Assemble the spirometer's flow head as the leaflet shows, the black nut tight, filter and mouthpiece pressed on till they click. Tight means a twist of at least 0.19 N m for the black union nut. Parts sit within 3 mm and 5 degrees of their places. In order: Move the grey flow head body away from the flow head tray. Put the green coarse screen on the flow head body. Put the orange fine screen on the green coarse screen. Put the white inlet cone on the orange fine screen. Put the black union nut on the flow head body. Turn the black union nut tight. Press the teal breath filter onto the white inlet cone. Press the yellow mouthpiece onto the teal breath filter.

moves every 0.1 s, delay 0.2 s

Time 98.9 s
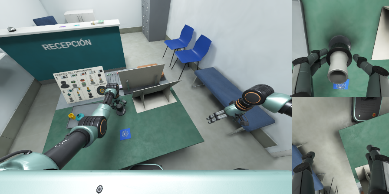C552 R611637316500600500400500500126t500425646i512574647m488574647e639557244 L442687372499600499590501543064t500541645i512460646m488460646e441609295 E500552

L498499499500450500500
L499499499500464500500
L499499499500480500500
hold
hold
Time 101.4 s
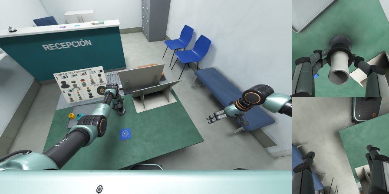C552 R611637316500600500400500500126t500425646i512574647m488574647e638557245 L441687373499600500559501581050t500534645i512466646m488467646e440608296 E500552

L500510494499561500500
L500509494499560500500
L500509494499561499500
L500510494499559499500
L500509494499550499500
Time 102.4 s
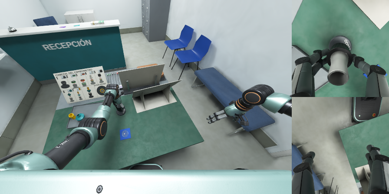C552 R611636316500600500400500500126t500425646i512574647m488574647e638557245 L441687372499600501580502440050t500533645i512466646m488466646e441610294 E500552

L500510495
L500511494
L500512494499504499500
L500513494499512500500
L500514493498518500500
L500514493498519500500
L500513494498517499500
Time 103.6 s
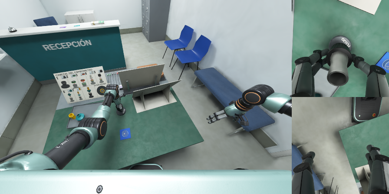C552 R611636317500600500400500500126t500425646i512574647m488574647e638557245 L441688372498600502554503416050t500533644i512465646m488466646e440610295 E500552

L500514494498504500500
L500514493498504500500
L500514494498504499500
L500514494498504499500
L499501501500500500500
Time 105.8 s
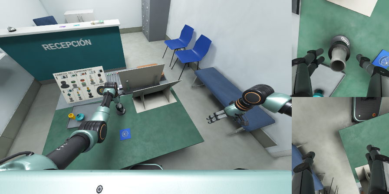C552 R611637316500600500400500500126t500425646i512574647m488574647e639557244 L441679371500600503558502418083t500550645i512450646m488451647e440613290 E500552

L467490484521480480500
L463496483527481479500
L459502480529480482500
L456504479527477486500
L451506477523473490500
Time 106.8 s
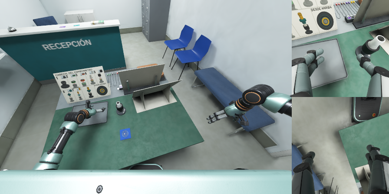C552 R612636316500600500400500500126t500425646i512574647m488574647e639557245 L402671356504569572600500494084t500551645i512450646m488450646e397620235 E500552

L442518478501468501500
L448518480501471501500
L458517485501477502500
L473517494500486502500
L485513501500493501500
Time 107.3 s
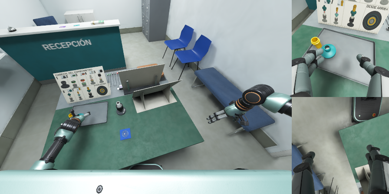C552 R612636316500600500400500500126t500425646i512574647m488574647e639557245 L371679345465567565588499548084t500551645i512450646m488450646e394617231 E500552

L494507501
hold
hold
L500499499
hold
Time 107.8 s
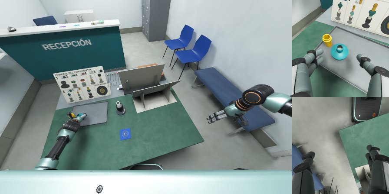C552 R612636316500600500400500500126t500425646i512574647m488574647e639557244 L363684344456566561581500559084t500551645i512450646m488450646e397619234 E500552

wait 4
L500499500
hold
hold
hold
L497506503
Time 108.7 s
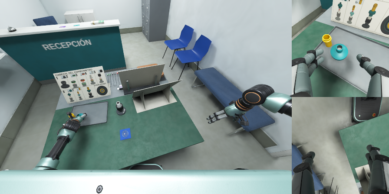C552 R612636316500600500400500500126t500425646i512574647m488574647e639557245 L364684344456566560581500559084t500551645i512450646m488450646e397619234 E500552

L493512507
L491518510
L490521511
L491522511
L492519510
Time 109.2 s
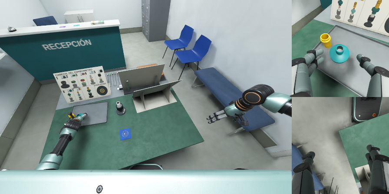C552 R612636316500600500400500500126t500425646i512574647m488574647e639557245 L360692348456566560581500559084t500551645i512450646m488450646e401621241 E500552

L494514507
L496509504
L498504501
hold
hold
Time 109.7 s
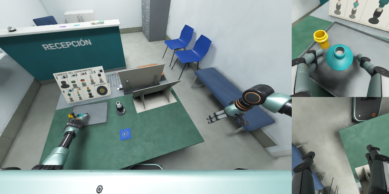C552 R612636316500600500400500500126t500425646i512574647m488574647e639557244 L358698352456566560581500559084t500551645i512450646m488450646e403622249 E500552

hold
Lt500490500i500509500m500509500
Lt500486500i500512500m500512500
Li500512500m500512500
Lt500493500i500511500m500511500
Li500504500m500504500
Lt500481496i500512498m500512498
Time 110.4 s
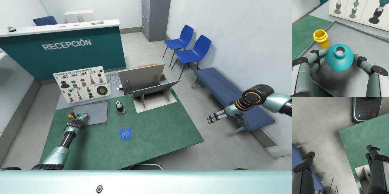C552 R612636316500600500400500500126t500425646i512574647m488574647e639557244 L358699352456566560581500559063t500540646i512459646m488460647e404622249 E500552

Lt500468491i500521496m500521496
Lt500465489i500525495m500525495
L500494500t500464488i500528493m500528493
L500484500
L509472500501503500500
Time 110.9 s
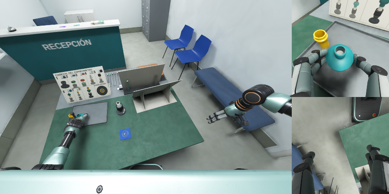C552 R612636316500600500400500500126t500425646i512574647m488574647e639557244 L358699352456566560581500559059t500538645i512461646m488462647e404622249 E500552

L524464500501508500500
L539461501501513500500
L551460502501518501500
L559461504501520501500
L561465504501521500500
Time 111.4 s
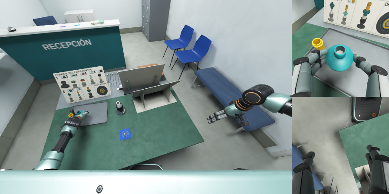C552 R612636316500600500400500500126t500425646i512574647m488574647e639557244 L367685353462566565586500551059t500537645i512461646m488463646e400621240 E500552

L563468505500521499500
L564470504500522499500
L562473505500521500500
L556478504499520500500
L546483504499516499500
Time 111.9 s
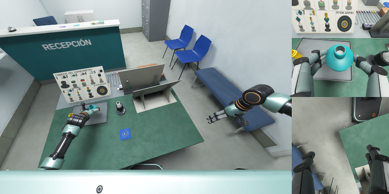C552 R612636316500600500400500500126t500425646i512574647m488574647e639557244 L399667355488565575599500516059t500537645i512461646m488463646e401622232 E500552

L533488502499512499500
L518494501500507499500
L507497500500504500500
L501499499
hold
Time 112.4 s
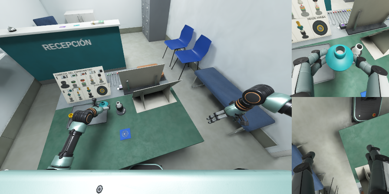C552 R611637316500600500400500500126t500425646i512574647m488574647e639557244 L420660357506566575600500492059t500537645i512461646m488463646e409625234 E500552

hold
hold
hold
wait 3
L508499505501500499500
L518500513
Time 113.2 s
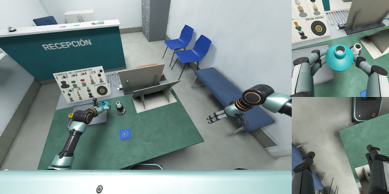C552 R612636316500600500400500500126t500425646i512574647m488574647e639557244 L421660357507566574600500490059t500537645i512461646m488463646e409625234 E500552

L529500520502500499500
L535500525503500500500
L537501525503499500500
L533502522503500499500
L521507514502500499500
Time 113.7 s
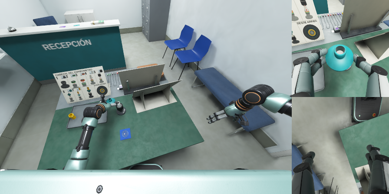C552 R611637316500600500400500500126t500425646i512574647m488574647e639557244 L435660367508564577600499491059t500537645i512461646m488463646e429631243 E500552

L507513505
L500513500
L498510498
L499505499
hold
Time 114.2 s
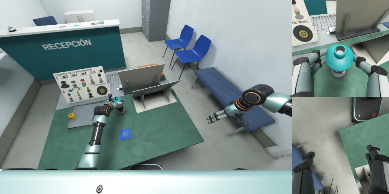C552 R611636316500600500400500500126t500425646i512574647m488574647e639557244 L441665372508562578600499491059t500537645i512461646m488463646e436631246 E500552

hold
hold
hold
L498501498
L499503498
L499504499
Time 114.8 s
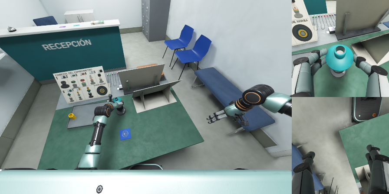C552 R611637316500600500400500500126t500425646i512574647m488574647e639557244 L441666372508562578600499491058t500537645i512461646m488463646e436631246 E500552

L499504499
L499504499t500466489i500529493
L499504499
L499504499
L499505498
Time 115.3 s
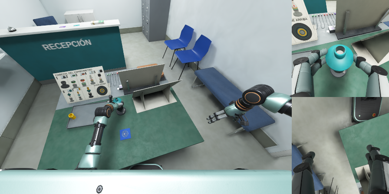C552 R611637316500600500400500500126t500425646i512574647m488574647e639557244 L441668371508562578600499491058t500537645i512461646m488463646e436631246 E500552

L499507498
L499508498
L499510497
L498512497
L498513496m500524495
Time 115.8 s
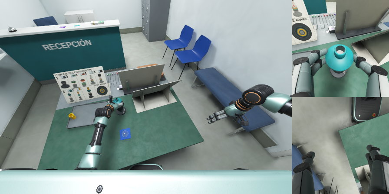C552 R611637316500600500400500500126t500425646i512574647m488574647e638557245 L441669372508561579600499491058t500537645i512461646m488464646e436631247 E500552

L498515496
L498516496
L498500500499500500500i500529494m500525494
hold
L498501500
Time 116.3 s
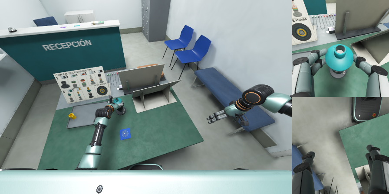C552 R611637317500600500400500500126t500425646i512574647m488574647e638557245 L441669373508560580600498491057t500537645i512460646m488465646e436631247 E500552

hold
L499501498499500501500
hold
L498501498t500476494i500521497m500518497
L498501498499500500500t500493499i500506500m500505500
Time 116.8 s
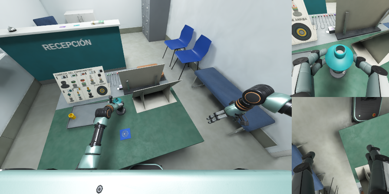C552 R611636316500600500400500500126t500425646i512574647m488574647e639557245 L441669372509561579600498490057t500537645i512461646m488465646e436631246 E500552

L498502498t500501500i500499500m500499500
L498501498499500501500t500502500i500498500m500498500
Lt500503500i500497500m500497500
L499499499t500504500i500496500m500495500
L500498499t500510500i500491500m500489500
